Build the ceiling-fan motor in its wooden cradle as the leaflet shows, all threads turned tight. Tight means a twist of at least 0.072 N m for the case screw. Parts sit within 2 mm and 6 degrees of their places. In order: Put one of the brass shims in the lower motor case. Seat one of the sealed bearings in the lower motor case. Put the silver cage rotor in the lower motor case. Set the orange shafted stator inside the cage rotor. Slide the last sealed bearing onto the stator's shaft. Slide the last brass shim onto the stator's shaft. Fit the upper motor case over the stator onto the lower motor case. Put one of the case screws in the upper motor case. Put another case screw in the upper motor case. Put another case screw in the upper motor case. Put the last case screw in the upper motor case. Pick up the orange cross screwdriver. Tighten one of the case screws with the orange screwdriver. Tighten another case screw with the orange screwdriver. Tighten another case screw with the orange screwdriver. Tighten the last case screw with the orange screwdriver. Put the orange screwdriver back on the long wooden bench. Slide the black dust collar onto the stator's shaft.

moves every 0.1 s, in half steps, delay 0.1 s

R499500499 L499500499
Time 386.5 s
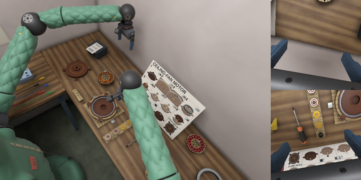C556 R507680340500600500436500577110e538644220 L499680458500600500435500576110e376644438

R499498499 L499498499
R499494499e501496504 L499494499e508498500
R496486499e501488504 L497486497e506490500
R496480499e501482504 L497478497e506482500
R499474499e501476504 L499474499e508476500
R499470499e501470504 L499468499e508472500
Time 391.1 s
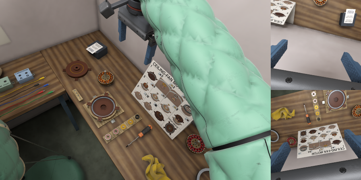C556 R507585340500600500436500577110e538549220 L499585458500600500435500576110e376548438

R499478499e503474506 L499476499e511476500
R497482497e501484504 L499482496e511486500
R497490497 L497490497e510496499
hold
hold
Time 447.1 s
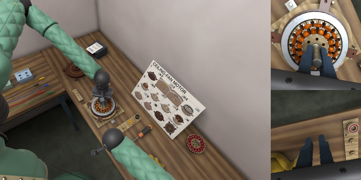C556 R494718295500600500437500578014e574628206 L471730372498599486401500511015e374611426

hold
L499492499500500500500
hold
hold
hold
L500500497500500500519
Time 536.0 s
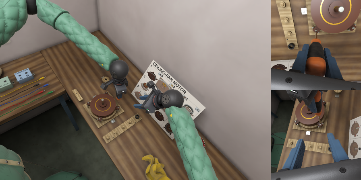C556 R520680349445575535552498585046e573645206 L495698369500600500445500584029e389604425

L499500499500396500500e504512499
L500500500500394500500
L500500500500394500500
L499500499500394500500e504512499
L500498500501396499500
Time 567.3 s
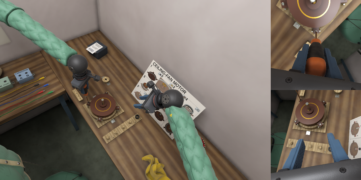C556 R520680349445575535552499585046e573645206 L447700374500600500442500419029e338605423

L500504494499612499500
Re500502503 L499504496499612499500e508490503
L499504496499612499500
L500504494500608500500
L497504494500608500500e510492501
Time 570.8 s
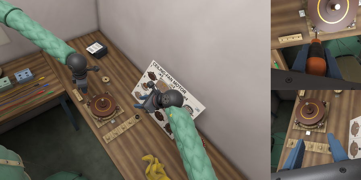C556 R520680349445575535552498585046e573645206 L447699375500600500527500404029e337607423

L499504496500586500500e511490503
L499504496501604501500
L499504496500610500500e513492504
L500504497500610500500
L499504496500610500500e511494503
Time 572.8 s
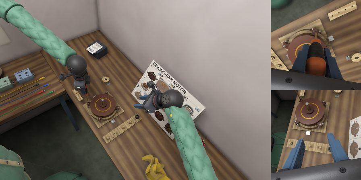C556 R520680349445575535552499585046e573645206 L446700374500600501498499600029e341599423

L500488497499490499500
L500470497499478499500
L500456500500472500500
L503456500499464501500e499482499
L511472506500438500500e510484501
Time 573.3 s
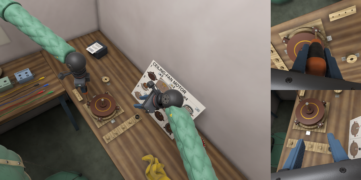C556 R520680349445576535552498585046e573645206 L446693374500600500482500598029e338597423

L516490510501410501500e518498504
L518498513500394500500e516504504
L518500513500394500500e518504504
L517500511500390500500e518502504
L517500511501390499500e516502504
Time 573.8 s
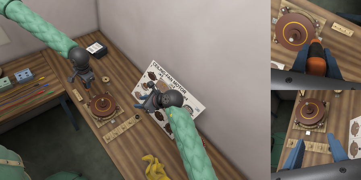C556 R520680350445576535552499585046e573645206 L451691378499600500412500548029e341597423

L518500513501390499500e513506504
L518500513500388500500e518504504
L518500513500390500500e518502504
L518500513501390499500e520506503
L517500511501390499500e517508503
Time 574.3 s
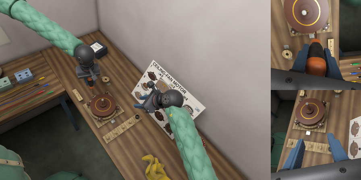C556 R520680349445576535552499585046e573645206 L456691383500600500419500441029e344598424

L518498513500388500500e516504504
L518498513500392500500e518500504
L517500511500392500500e520506503
L518500513500388500500e520506503
L518500513501390499500e520502503
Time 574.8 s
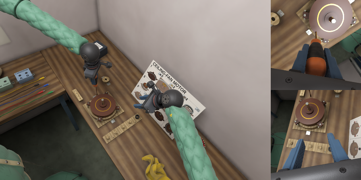C556 R520680349445576535552499585046e573645206 L461691386500600499501499400029e348599425

L518498513501392499500e517504503
L517498514500390500500e517506503
L516500513500388500500e517506503
L518500513500388500500e523504503
L518500513500390500500e523504503
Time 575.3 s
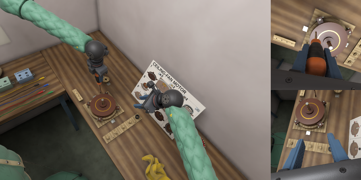C556 R520680349445576535552498585046e573645206 L466691391500600500586500449029e351600425

L518498513500388500500e520504503
L517500511500392500500e517506503
L517500511500392500500e520504503
L517502511500398500500e520504503
L513510510500416500500e521510501
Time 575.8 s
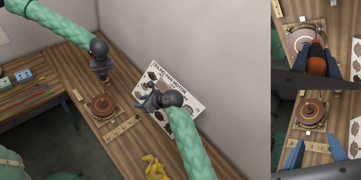C556 R520679349445575535552498585046e573645206 L471691395500600500588500547029e354601426

L508526506500444500500e521516501
L504534501500474500500e521514501
L500524497500490500500
hold
L499500496
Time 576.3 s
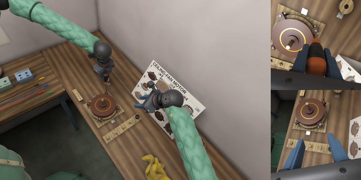C556 R520680349445576535552499585046e573645206 L473697396500600500565500576029e357603426

hold
L500500497
L500510497
L500518497500506500500
L499514499500544500500
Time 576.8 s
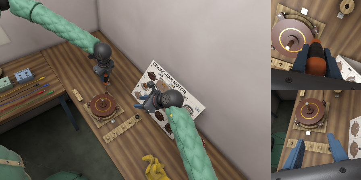C556 R520680349445575535552499585046e573645206 L473699396500600500567500575029e357604426

L499506499501586499500e511496500
L499506499501602499500
L501504499501606501500
Re499506504 L501504499500606500500e513498501
L500504497501606499500
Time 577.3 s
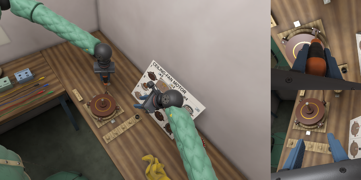C556 R520680349445575535552499585046e573645206 L473699396499600499600501493029e358603426

L499504499501608499500e511494500
L499504499501606499500
L501504499501606499500
L500504497501608499500e511496500
L500504497500608500500
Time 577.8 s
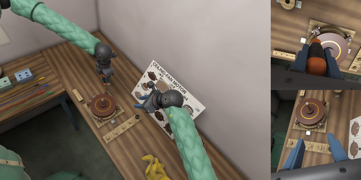C556 R520680349445575535552499585046e573645206 L473699396499600500549500413029e359601426

L500504497500610497500e508492500
L500504497500608497500
L500504497501606499500
L500504497500608500500e507496501
L500504497499608499500
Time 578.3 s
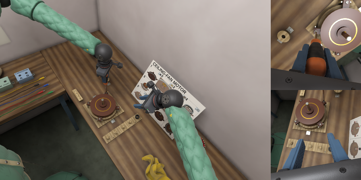C556 R520680349445575535552499585046e573645206 L473699396499600500451500413029e360599426

L499504496500608497500
L499504496501606499500e508496500
L499504496500608500500
L500504497500608500500e511494500
L497504497499608499500
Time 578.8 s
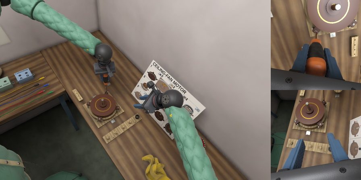C556 R520680349445575535552498585046e573645206 L473699396499600500400499494029e361598426

L497504497499610499500e506498500
L497504497499608499500
L499504496500608500500e507494501
L497504497500606500500
L499504499500606500500e511494500
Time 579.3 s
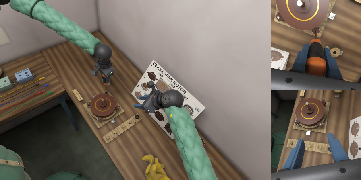C556 R520680349445575535552499585046e573645206 L473699396500600500451500587029e361596426

L497498497500570500500
L499488496500508500500
L500484497500454500500
L500490497500414500500e506502500
L500498497500398500500e508502500
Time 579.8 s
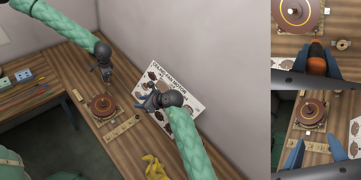C556 R520680349445576535552498585046e573645206 L473697396500600500439500579029e360595426

L500498497500392500500
L500500497500392500500e504504501
L500500497501390499500
L503498497501390499500
L500502497500392500500e508510500
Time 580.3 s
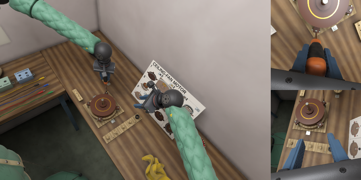C556 R520680349445575535552499585046e573645206 L473697396500600500401500489029e360597426

L501500499500392500500
L501498499500392500500e508504500
L499498499500392500500
L499498499500390500500e501504501
L499500499500392500500
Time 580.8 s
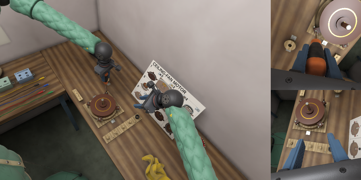C556 R520679349445575535552498585046e573645206 L474697396500600499467499406029e359598426

L499500499500392500500e506506500
L497502497500390500500
L499498499501392501500e501504501
L499498499501392501500
L499500499501390499500e506504500
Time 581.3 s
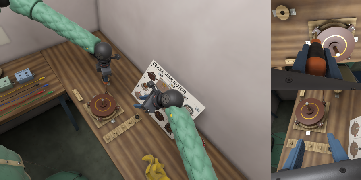C556 R520679349445575535552498585046e573645206 L473697396500600500555500417029e359600426

L497500497501390499500
L497498497500390500500
L499500496499392501500e504504501
L500500497500392500500
L500498497500390500500e508504500
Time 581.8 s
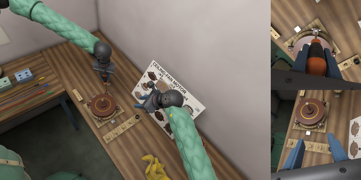C556 R520679349445575535552498585046e573645206 L473697396500600500600500504029e358601426

L497500497500416500500
L497498497500460500500
L499500496
hold
hold
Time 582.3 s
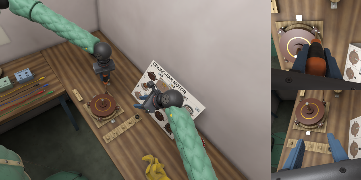C556 R520680349445575535552499585046e573645206 L473697396500600500591500542029e357602426

L500508497
L499516496500508500500
L500514497500544500500
Re500502506 L500504497500584500500e511496500
L499504499500604500500
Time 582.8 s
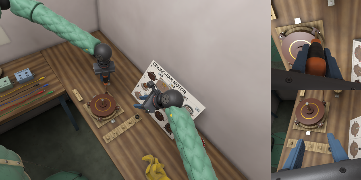C556 R520680349445576535552498585046e573645206 L473699396500600500599500511029e358602426

L500504497501608499500e511496500
L500504497500610500500
L500504497500608500500e510492501
L500504497499608499500
L500504497500608500500
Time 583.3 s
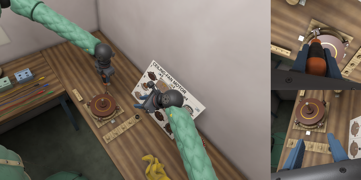C556 R520679349445575535552498585046e573645206 L473699396499600500561500421029e359600426

L500504497501606499500e511494500
L500504497499608499500
L500504497500608500500
L500504497501610499500e511496500
L499504496499608499500
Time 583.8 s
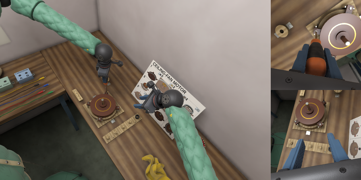C556 R520680349445575535552498585046e573645206 L473699396499600500466500406029e360599426

L499504496499608499500e508498500
L499504496500608500500
L499504496500610500500e514494500
L499504496499610499500
L499504496499610499500
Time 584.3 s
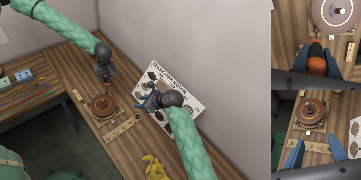C556 R520680349445575535552498585046e573645206 L473699396500600500402500478029e361597426

L499504496500608500500e511496500
L499504496500608500500
L499504496500608500500e508496500
L497504497499608499500
L499504499499608499500e506496500
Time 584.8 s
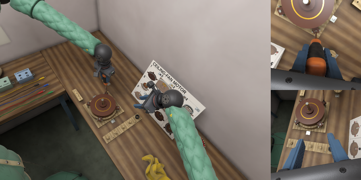C556 R520680349445575535552498585046e573645206 L473699396500600501430500571029e361596426

L499504499500604500500
L500496497500560500500
L500488497500498500500
L500486497500446500500e506494500
L499492496500412500500e506500500
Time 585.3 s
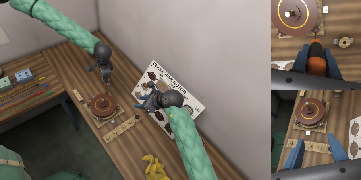C556 R520680349445575535552499585046e573645206 L473698396500600500452500588029e361594426

L500496497500394500500e508504500
L500500497500392500500
L501498499500390500500e504506501
L500500497500390500500
L500500497500390500500e504502501
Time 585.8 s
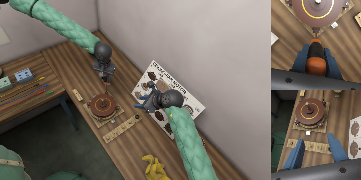C556 R520680349445575535552498585046e573645206 L473697396500600500400500505029e360596426

L500500497501394499500
L501498499501392499500
L500500497500390500500e508506500
L499500499500390500500
L500498500500392500500e506506500
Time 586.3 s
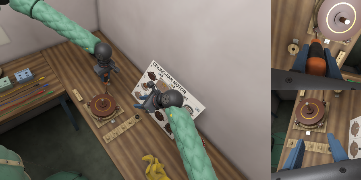C556 R520680349445576535552499585046e573645206 L474697396500600500444500417029e360597426

L499500499500392500500
L499500499500390500500e508504500
L499500499500392500500
L499498499500390500500
L497500497500390500500e506504500
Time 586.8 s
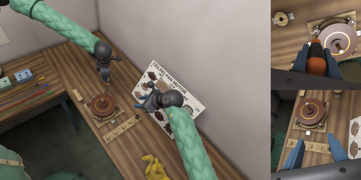C556 R520680349445575535552499585046e573645206 L473697396500600499540499408029e359599426

L497500497501390501500
L499498496501390501500
L497500497500390500500e503510500
L499498499500392500500
L500498497500390500500e501504501
